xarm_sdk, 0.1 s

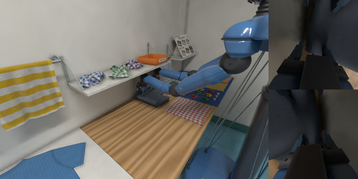R 774 -40 860, 44 21 -88, 90 0 45, 63. L 774 84 860, 44 -21 -88, -90 0 -45, 67. Base. Camera 25 942 1408, 63 -66 -41, -74 -67 -6
right.set_servo_cartesian([774.2, -40.3, 860.1, 153.1, -10.7, 95.2])
right.set_gripper_position(572)
left.set_servo_cartesian([773.9, 84.3, 859.7, -153.0, -10.6, -95.5])
left.set_gripper_position(602)
base.move(0.0, 0.0, 0.0)

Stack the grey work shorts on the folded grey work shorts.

right.set_servo_cartesian([778.7, -40.4, 861.7, 153.4, -10.9, 95.2])
right.set_gripper_position(624)
left.set_servo_cartesian([778.0, 84.5, 861.7, -153.4, -11.0, -95.4])
left.set_gripper_position(633)
